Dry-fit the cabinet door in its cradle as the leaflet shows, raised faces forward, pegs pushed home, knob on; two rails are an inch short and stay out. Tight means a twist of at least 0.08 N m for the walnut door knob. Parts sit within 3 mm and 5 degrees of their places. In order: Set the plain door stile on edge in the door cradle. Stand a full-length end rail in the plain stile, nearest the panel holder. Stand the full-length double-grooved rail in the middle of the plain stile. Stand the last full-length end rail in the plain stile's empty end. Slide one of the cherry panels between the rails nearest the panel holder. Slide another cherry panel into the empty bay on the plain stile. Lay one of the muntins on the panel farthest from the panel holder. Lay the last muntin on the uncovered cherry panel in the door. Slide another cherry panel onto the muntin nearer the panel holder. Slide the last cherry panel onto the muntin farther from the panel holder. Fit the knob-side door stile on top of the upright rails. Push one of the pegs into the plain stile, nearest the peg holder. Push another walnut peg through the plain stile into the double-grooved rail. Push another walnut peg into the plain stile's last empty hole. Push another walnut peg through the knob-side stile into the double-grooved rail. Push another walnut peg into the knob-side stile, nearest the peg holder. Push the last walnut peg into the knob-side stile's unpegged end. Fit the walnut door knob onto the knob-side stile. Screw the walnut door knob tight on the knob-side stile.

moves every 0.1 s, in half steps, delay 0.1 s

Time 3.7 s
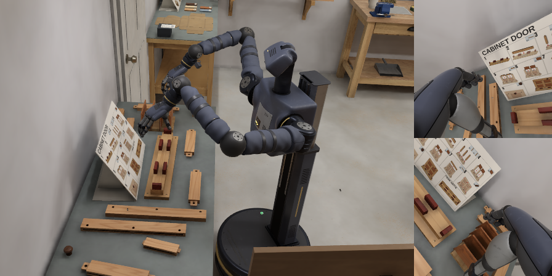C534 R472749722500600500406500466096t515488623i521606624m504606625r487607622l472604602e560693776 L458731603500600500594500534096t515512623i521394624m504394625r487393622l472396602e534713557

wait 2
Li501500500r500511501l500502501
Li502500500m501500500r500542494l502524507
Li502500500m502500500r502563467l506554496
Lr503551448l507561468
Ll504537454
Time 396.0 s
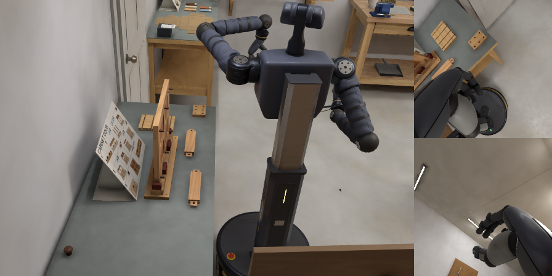C534 R685734741522495597499400495022t515529624i524565625m506565625r490540566l478539560e685748617 L586722763549587493585450482011t518472606i518434608m506456574r490460566l479461559e511675737

B500500474
L498498498 B500500480
B500500485
R498500502 L498500500 B500500491
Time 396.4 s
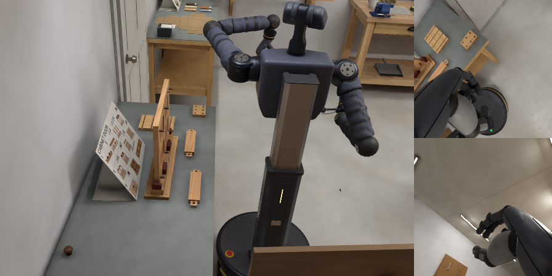C534 R691734735529495596498400496022t515529624i524565625m506565625r490540566l478539560e683748612 L595721764549587489583450476011t518472606i518434608m506456574r490460566l479461559e517675742

B499500497
L498500500 B492500500
B481500500
B469500500
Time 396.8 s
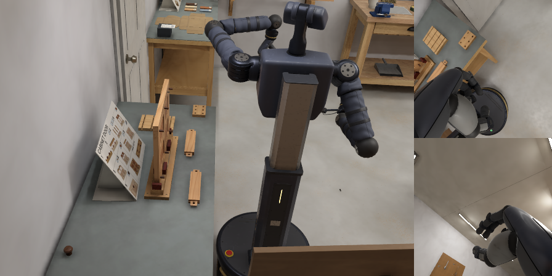C534 R692734733530496595498400496022t515529624i524565625m506565625r490540566l478539560e683748608 L595722763549587489583450475011t518472606i518434608m506456574r490460566l479461559e517675739

B458500500
B448500500
B442500500
B439500500
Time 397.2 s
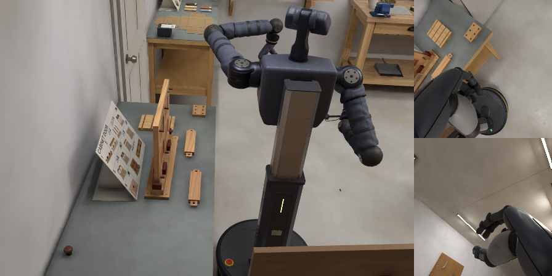C534 R691734712530495595498400496022t515529624i524565625m506565625r490540566l478539560e682748586 L595722742549587489583450475011t518472606i518434608m506456574r490460566l479461559e516675717

B438500500
B439500499
B444500499
R500500500 B451500500
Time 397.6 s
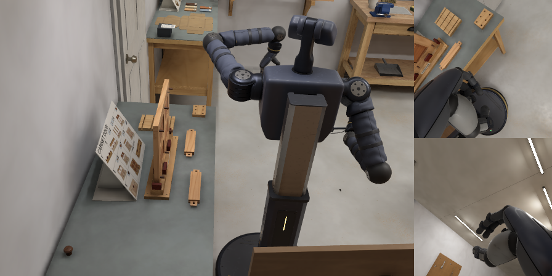C534 R690734685530495595498400495022t515529624i524565625m506565625r490540566l478539560e681748559 L594721714549587489583450475011t518472606i518434608m506456574r490460566l479461559e515675691

B460500500
B472500500
B485500500
B495500502
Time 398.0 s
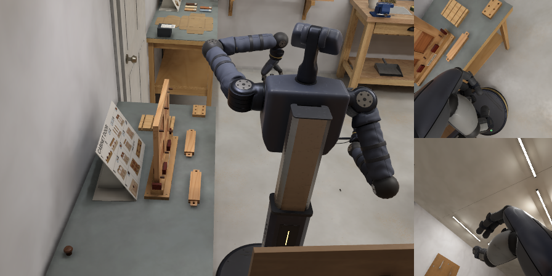C534 R690733668530495595498400495022t515529624i524565625m506565625r490540566l478539560e680748546 L593721698549587489583450475011t518472606i518434608m506456574r490460566l479461559e514675678

B500500510
B501500521
B500500533
B500500544
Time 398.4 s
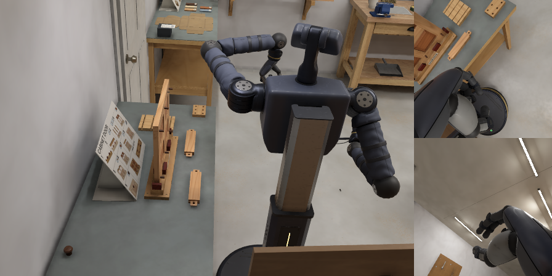C534 R686734673526495596499400496022t515529624i524565625m506565625r490540566l478539560e682748551 L588722699549587491584450479011t518472606i518434608m506456574r490460566l479461559e509675673

R498498498 L496498497 B500500553
R498500502 B500500560
L498502502 B500500567
R498500500 B500500572
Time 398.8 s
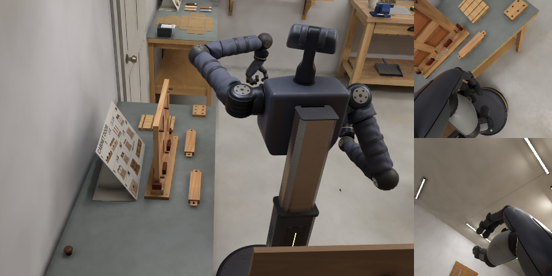C534 R669734686510495599499400495022t515529624i524565625m506565625r490540566l478539560e686748567 L568721695550587499586450493011t518472606i518434608m506456574r490460566l479461559e494675655

B500500575
R498498498 B500500577
B500500577
B500500575
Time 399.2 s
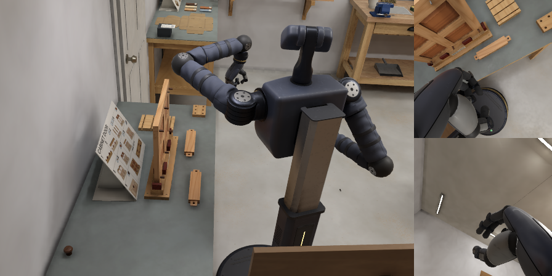C534 R643734700486495599500400495022t515529624i524565625m506565625r490540566l478539560e687749587 L543722685549587511586450513011t518472606i518434608m506456574r490460566l479461559e479675629

B500500570
B500500565
B500500558
R502500500 B500500550
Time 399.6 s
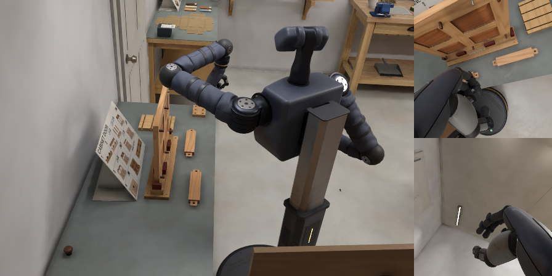C534 R617734707466495594501400495022t515529624i524565625m506565625r490540566l478539560e684749605 L522722671546587521581450531011t518472606i518434608m506456574r490460566l479461559e472675604

B500500540
B500500530
R504500499 L502500502 B500500519
hold
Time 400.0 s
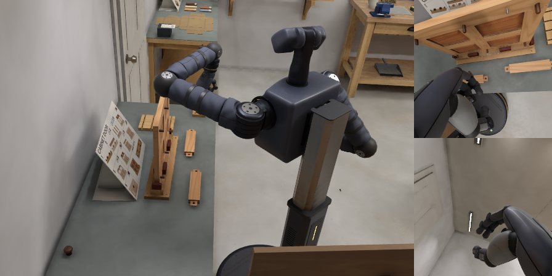C534 R603734708455495589502400496022t515529624i524565625m506565625r490540566l478539560e681748613 L513722662543586526577450540011t518472606i518434608m506456574r490460566l479461559e471675591

L502500502
hold
hold
R500500500
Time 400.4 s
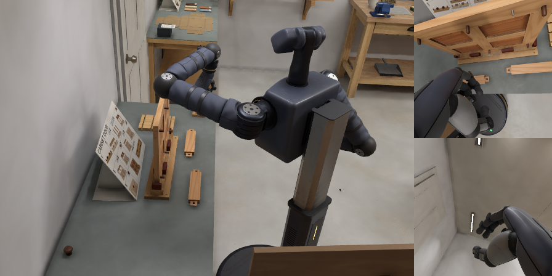C534 R602734708455495589502400496022t515529624i524565625m506565625r490540566l478539560e681748613 L512722662543587526577450540011t518472606i518434608m506456574r490460566l479461559e471675591

hold
hold
R500504500 L500504500
R500516500e500516500 L500516500e500516500
R500532500e500534500 L500534500e500534500
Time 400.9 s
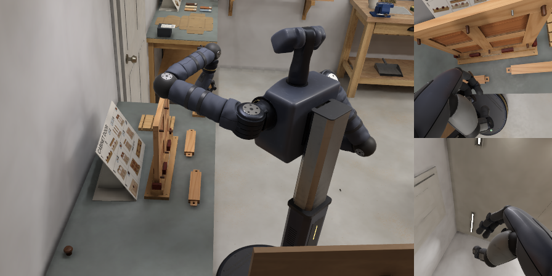C534 R602734708455495589502400496022t515529624i524565625m506565625r490540566l478539560e681749613 L512722662543587526577450540011t518472606i518434608m506456574r490460566l479461559e471676592

R500546500e500544500 L500546500e500544500
R500552500e498544500 L500552500e500548500
R500546500e498542500 L500546500e500544500
R500540500e500540500 L500540500e500540500
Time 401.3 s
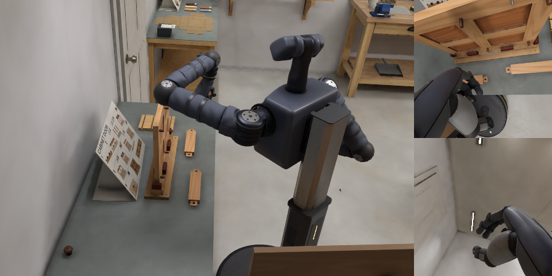C534 R602745708455495589502400496022t515529624i524565625m506565625r490540566l478539560e681759613 L513733662543587526577450540011t518472606i518434608m506456574r490460566l479461559e471686592

R500536500e500540500 L500536500e500538500
R500526500e502538500 L500526500e502534500
R500510500e502522500 L500510500
hold
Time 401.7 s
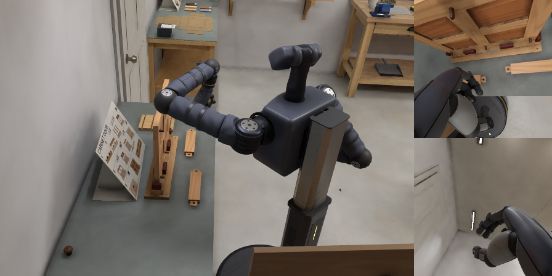C534 R602752708455495589502400496022t515529624i524565625m506565625r490540566l478539560e681767613 L512740662543587526577450540011t518472606i518434608m506456574r490460566l479461559e471693592

hold
hold
hold
hold
Lt500503505i498495507
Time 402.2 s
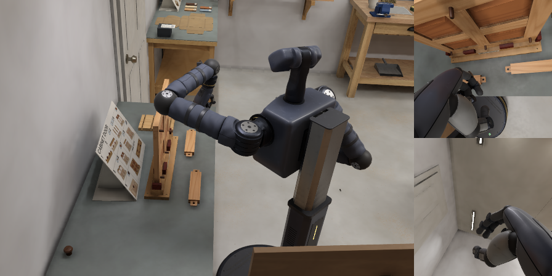C534 R602751708455495589502400496022t515529624i524565625m506565625r490540566l478539560e681766613 L512740662543587526577450540011t518472606i518434608m506456574r490460566l479461559e471693592

Lt500515515i497482516
Lt500527518i497469516
Lt499534511i500470508
Lt498526502
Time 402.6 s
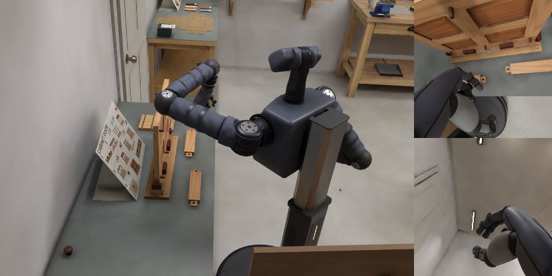C534 R602751708455495589502400496022t515529624i524565625m506565625r490540566l478539560e681766613 L513740662543587526577450540053t517498625i514403626m506456574r490460566l479461559e471693592

Lt498514498i501491498
hold
hold
hold
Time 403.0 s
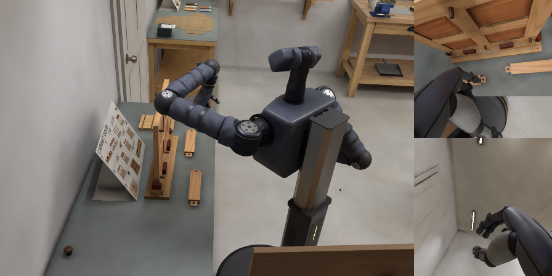C534 R602751708455495589502400496022t515529624i524565625m506565625r490540566l478539560e681766613 L512740662543587526577450540072t515512623i515394624m506456574r490460566l479461559e471693592

Lt500501500
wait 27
R476486499496492501500t500492500i500508500m500508500 L485502474503502494500t500488502i500513502
R450470500490484499500t500490500i500510500m500510500 L469506443507506489500t500483502i500518502
R427454499488478500500 L456508421510508485500
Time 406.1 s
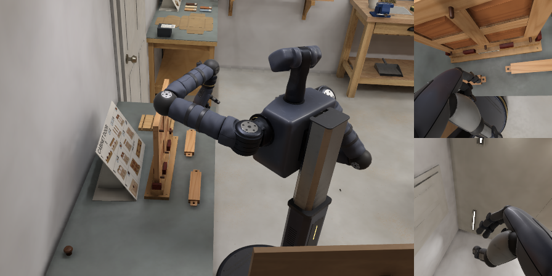C534 R599750708451497587502400498030t515525624i524569625m506569625r490540566l478539560e681768615 L511740658545585527576447539062t515506624i515402625m506456574r490460566l479461559e467695583

R413448497486474498500 L450510408512510480500t500490500i500511500
R407450496485468496500 L451514401512512482500t500491500i500511500
R410456491487462496500 L455518401513512488500t500490500i500504500
R420464488489460495500 L464520408512514497500i500504500
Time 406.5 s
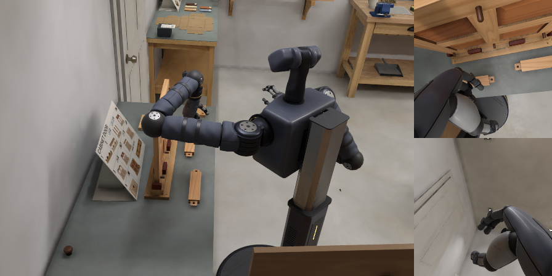C534 R579740707434507575499400509042t515519624i524575625m506575625r490540566l478539560e673775624 L501742638558576531571435527039t515491625i515419626m506456574r490460566l479461559e462703552

R432474488491464493500 L473522417512514502500t500500499i500503500
R448482490493470495500 L482520436511512505500t500497499i500508499m500500497r500500497l500499498
R458486489495474495500 L488516451507510505500t500502500i500501500m499500500r500500501l500499500
R450486486495472493500 L486516455507508507500t500495500i500504500m499500500r499500500
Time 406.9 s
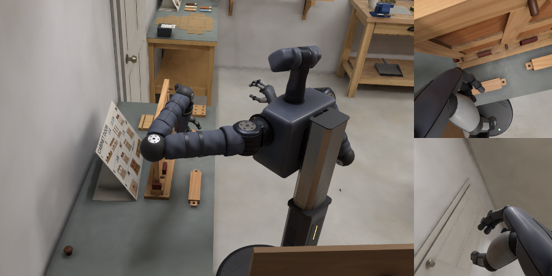C534 R565734703418514555492401514042t515519624i524575625m506575625r490540566l478539560e671776637 L495747621560574532574434514031t515486624i515424625m506456573r490460564l479461558e466706530

R437480482495464489500 L483522448509510509500t500499500i500497500m500500502r500500502l500500501
R422476476494454485500 L475528429512512513500
R413472467495448478500 L467534413512514517500
R413470463499448474500e458462644 L460536408515514520500
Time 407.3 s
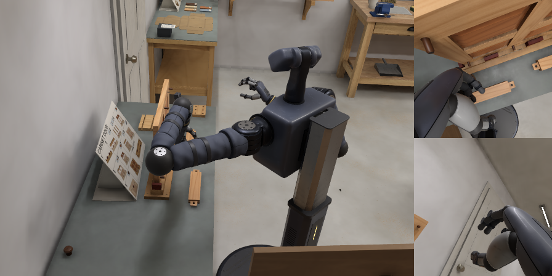C534 R549731698407525528478403513042t515519624i524575625m506575625r490540566l478539560e665774660 L491752607556576533580440503031t515485624i515422625m506456574r490460566l478461559e478706508

R412470461502450469500e443450642 L454538409515512522500
R412468459502452466500e420446633 L449536412513508523500e607486404
R410464457503456461500 L441534415511504521500
R407458453507460457500 L433530420508500517500
